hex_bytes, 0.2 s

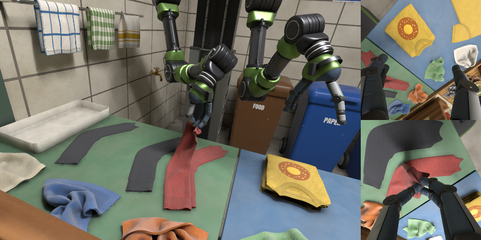R 86 317 650, 0 100 0, 84 0 54, 0, tips 0 -6 145, 12 6 147, -12 4 146. L 387 191 523, 7 99 -16, 38 -17 -91, 126, tips 0 75 145, 12 -74 147, -12 -74 147. Base. Camera 1273, 4 43 90, 100 -8 0

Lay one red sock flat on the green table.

7FF834845800800800FFF800800800800800800800800800800800800800800800000800800800800800800800800800800800800
